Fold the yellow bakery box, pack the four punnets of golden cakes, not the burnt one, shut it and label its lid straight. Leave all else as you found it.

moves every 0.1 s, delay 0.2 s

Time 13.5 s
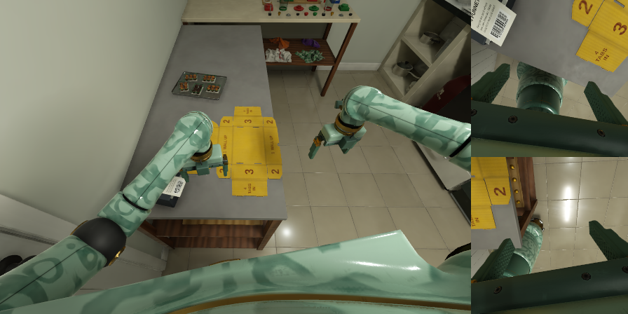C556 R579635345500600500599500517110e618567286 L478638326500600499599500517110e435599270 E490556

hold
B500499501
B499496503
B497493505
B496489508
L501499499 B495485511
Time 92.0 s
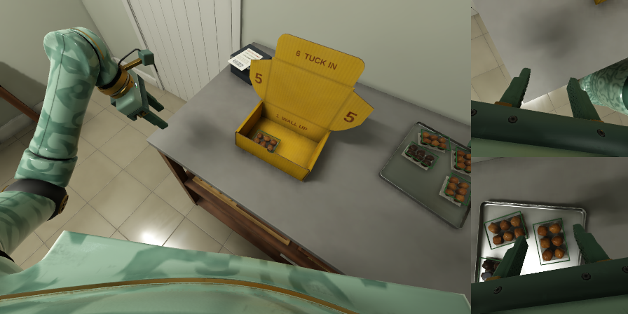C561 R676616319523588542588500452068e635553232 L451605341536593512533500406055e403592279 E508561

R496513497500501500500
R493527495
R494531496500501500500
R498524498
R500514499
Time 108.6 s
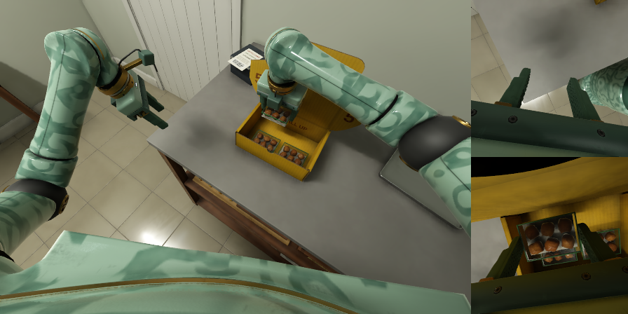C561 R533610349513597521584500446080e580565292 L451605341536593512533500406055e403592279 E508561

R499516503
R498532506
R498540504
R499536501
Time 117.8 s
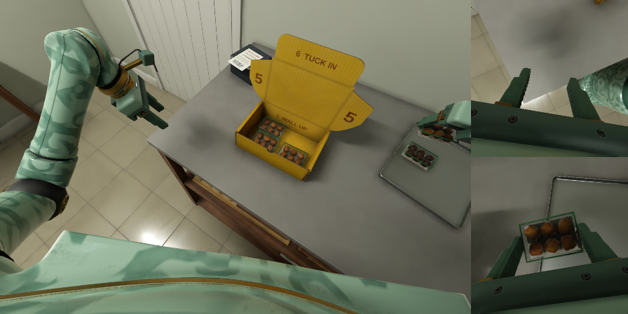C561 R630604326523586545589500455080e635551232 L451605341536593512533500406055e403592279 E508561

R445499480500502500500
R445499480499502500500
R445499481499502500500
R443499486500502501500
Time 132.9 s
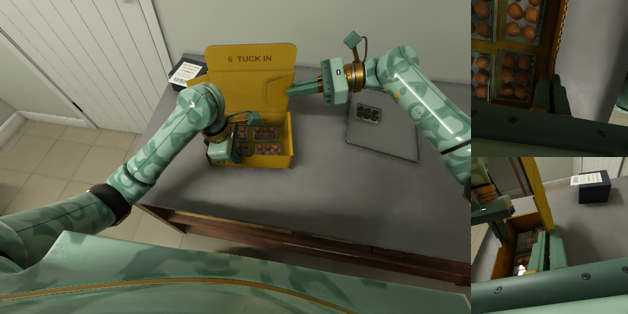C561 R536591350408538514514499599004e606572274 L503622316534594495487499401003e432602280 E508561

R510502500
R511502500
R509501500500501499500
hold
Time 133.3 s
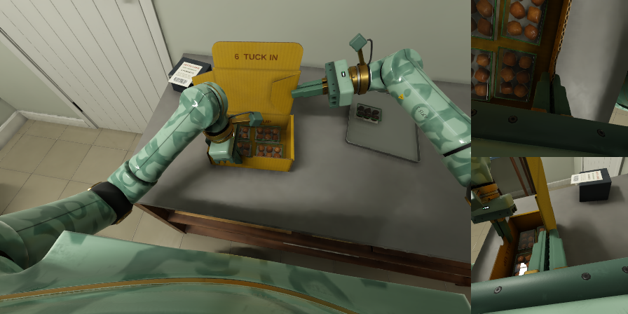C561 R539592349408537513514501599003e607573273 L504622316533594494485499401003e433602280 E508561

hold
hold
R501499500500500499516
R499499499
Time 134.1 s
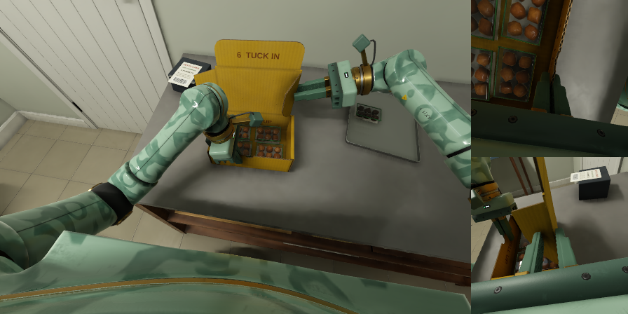C561 R540592349408537513515502599019e607572272 L504623316533594495485500401003e433602280 E508561

hold
hold
R499500500500500500513 L500504499500500499500
R499500501500500500525 L500505499500500501500
L500506499500500501500
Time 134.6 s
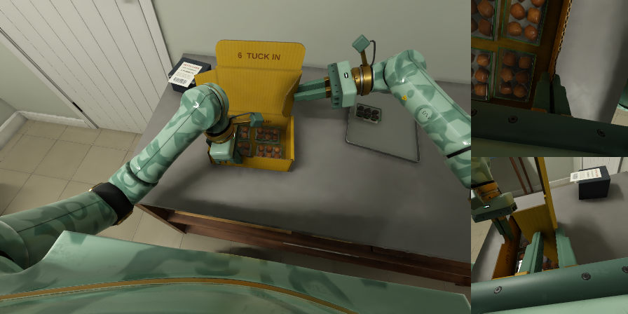C561 R540592349408537513515502599019e607572272 L504623316532594495485500401003e433602280 E508561

R499500501499500500513 L500505500500500501500
R499500501499499500500 L500505500500500501500
R499500501499499500484 L500506500500500502500
R495499500
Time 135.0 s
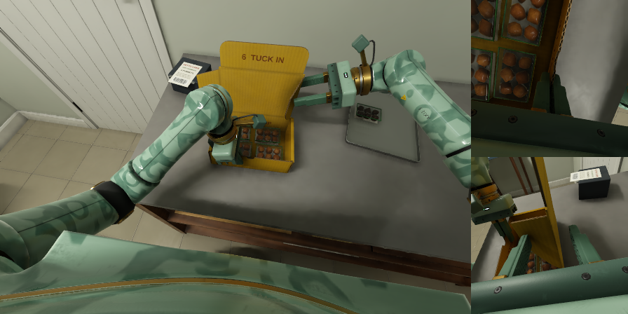C561 R540592349408537513515502599057e607572273 L504624316529596496485501401003e434602281 E508561

R491497499500500500477
R488497499
R488497501500500500484 L500506500
R489498505
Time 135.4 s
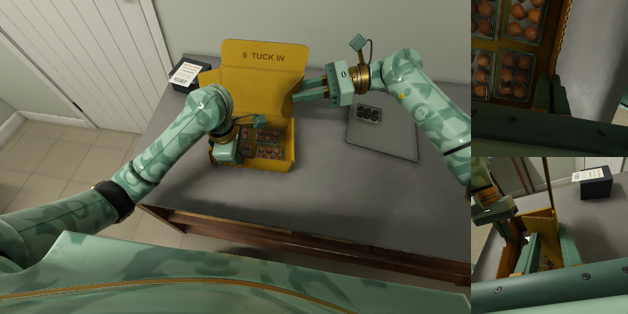C561 R538592349408537512514503599026e606572273 L504624316529596496485500401003e434602281 E508561

R490499507500500500497
R493499505
hold
hold
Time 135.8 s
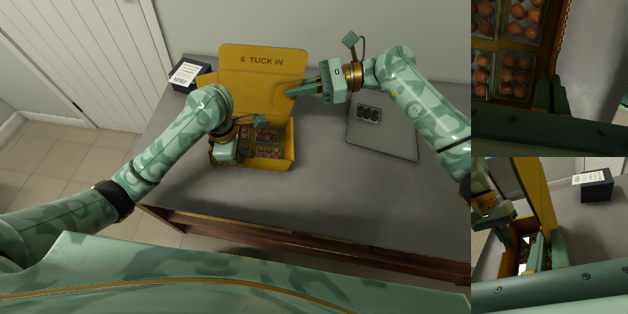C561 R534591351408538512514502599008e604572276 L504624317529596497487501401003e434602281 E508561

R496500501
hold
hold
hold
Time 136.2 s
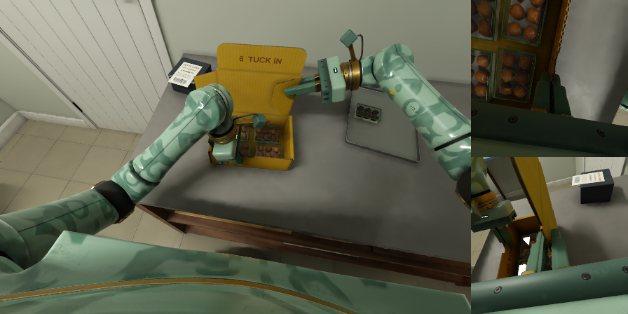C561 R534591351408538511513502599007e603572276 L504624317529596497487501401003e434602281 E508561

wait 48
R498500500499500500500
R498500500499499500500 L501506498499502501519
R499500500499498500500
L500503498500502501522
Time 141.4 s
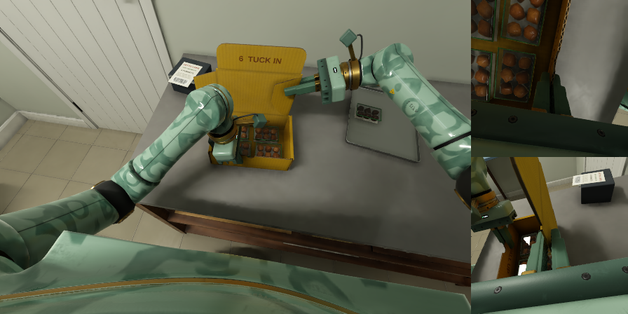C561 R534591351408538511512502599007e603572276 L504624317529596497488501401003e434602281 E508561

R501499500500499500500 L497483500
L492466501500501499500
L483460506499500495500e471477525
L474464511498500490500e464483512
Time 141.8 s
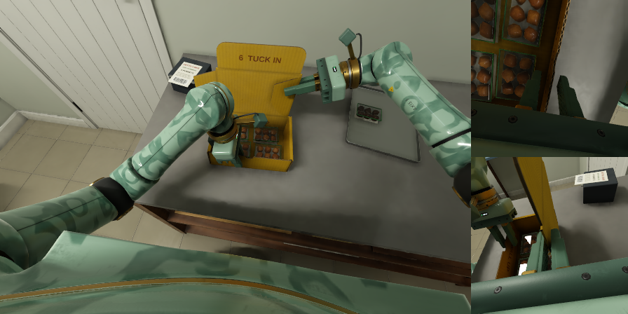C561 R534591351408538508510503599007e602571277 L503618316528596497486501401025e432599285 E508561

L465473515498499484500e464497492
L460482518497499481500e468507478
L457486521497498479500e473508475
L458486523498498479500e478505478
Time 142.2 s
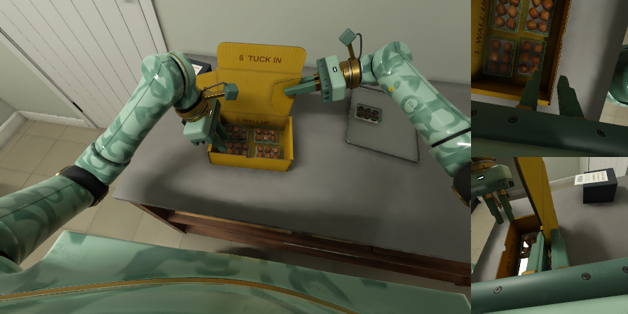C561 R534591351408538508510503599007e602571277 L492607321544590495487501401025e421595287 E508561

L461488527498498481500e485501488
L467489533498499484500e493496500
L475491541499499487500e502492514
L482492547500500490500e509488525
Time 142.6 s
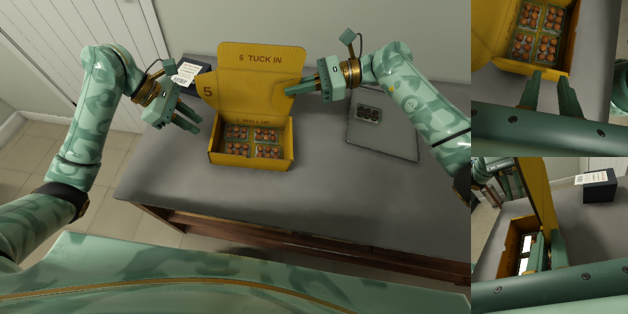C561 R534591351408538508510503599007e602571277 L475602333568573493490500401025e412597279 E508561

L486493549501500492500e513484531
L487493550501499493500e515479533
L488493550500499493500e517473535
L488493547500500494500e517470535
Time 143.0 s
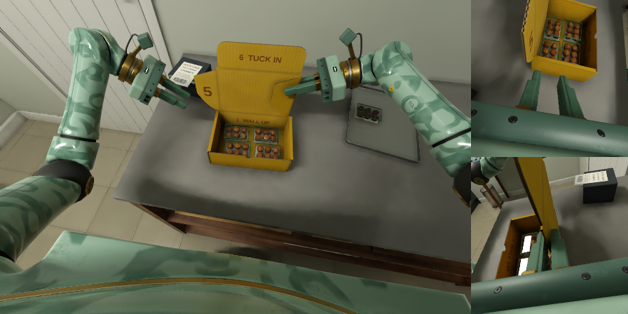C561 R534591351408538508510503599007e602571277 L467598352578562492490501401025e414592288 E508561

L493496529e511479523
L498499511501499500500
hold
L501499499
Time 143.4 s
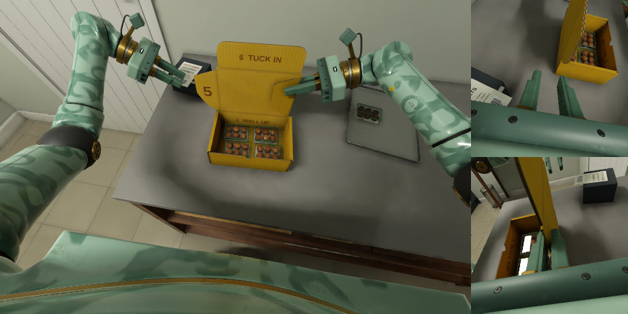C561 R534591351408538508510503599007e602571277 L463597368583555492490502401025e420581301 E508561

L503500500
L515504505498501500500
L527507508496503500500
L530506505
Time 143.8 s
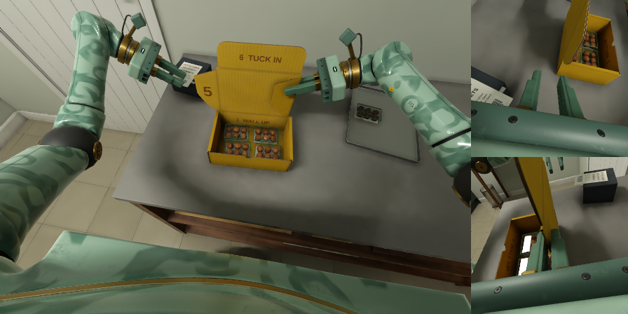C561 R534591351408538508510503599007e602571277 L464597368583556493490502400025e420581301 E508561

L526503498
L523501493
L522501491500500500513
L512500489500500495500
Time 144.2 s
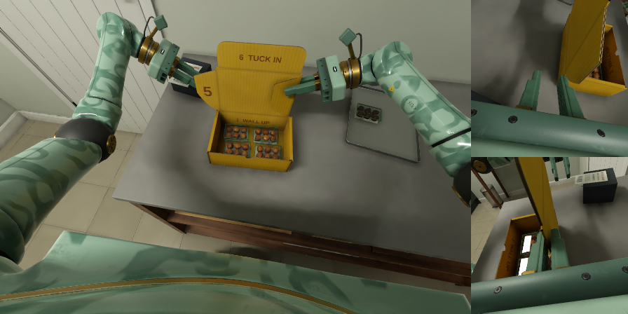C561 R534591351408538508510503599007e602571277 L477599369582556489488499401025e429580304 E508561

L501500485499499490523
L498499482498499486500
L502499482498500486509
L509499484499501491500
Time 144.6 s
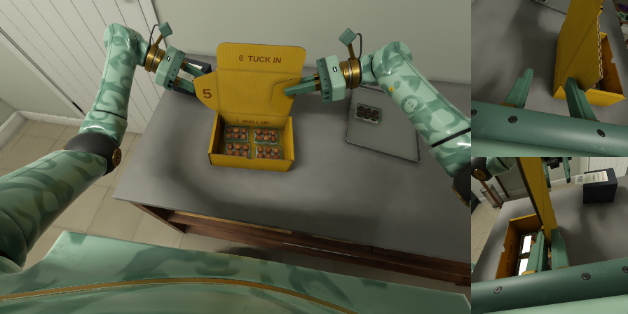C561 R534591351408538508510503599007e602572277 L480599364587548489488499401048e429585300 E508561

R500499500 L514499486500501496503
L518499488e511510491
L520500491e514508493
L521500494
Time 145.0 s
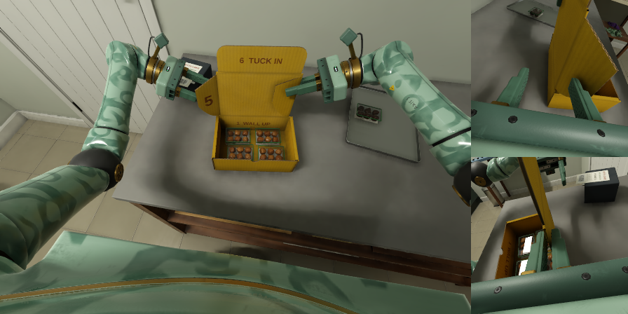C561 R534591351408538507509503600008e602571277 L484599358592538488488499401059e430592293 E508561

L520500495500500500475
L519499495
L519499494500499500460
L519500498500499500477
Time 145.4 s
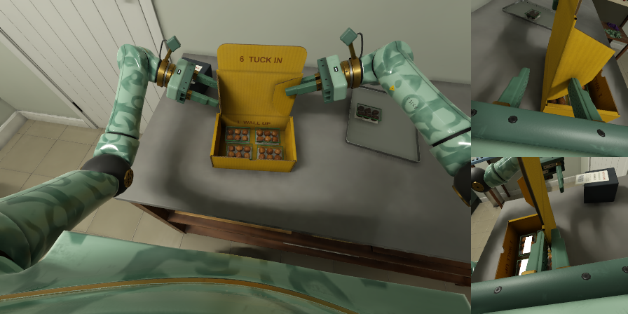C561 R534591351408538508510503599007e602571277 L492599355592538488487499401035e434594292 E508561

L519500501
L513500502
L505500500500500500540
L499500493500500500540
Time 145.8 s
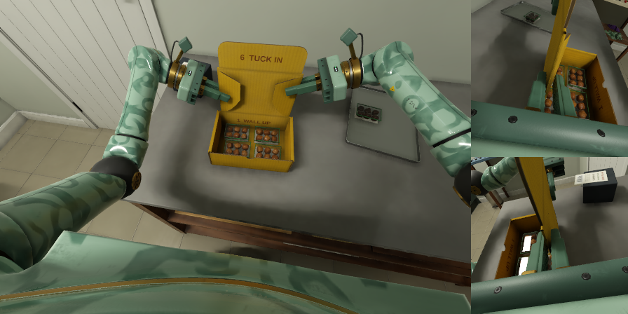C561 R534591351408538508510503599007e602571277 L498599355592537488488499401012e438594292 E508561

L495502487500500500540
L487502486500500500540
L479502489500500501540e486506491
L472499496500500500539e484501496
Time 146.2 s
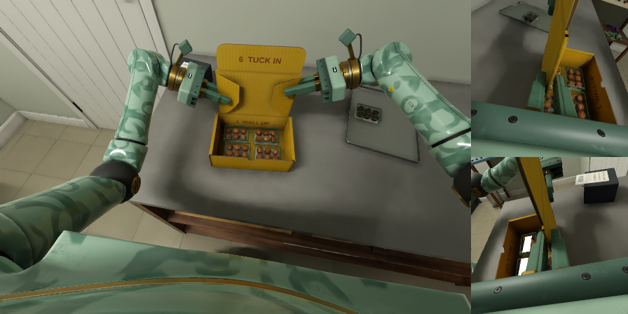C561 R534591351408538508510503599007e602572277 L496600351592537488488498401043e435597288 E508561

L470497501500500500523
L473491505501500503500
L478483508503500506483
L488469512506499511500
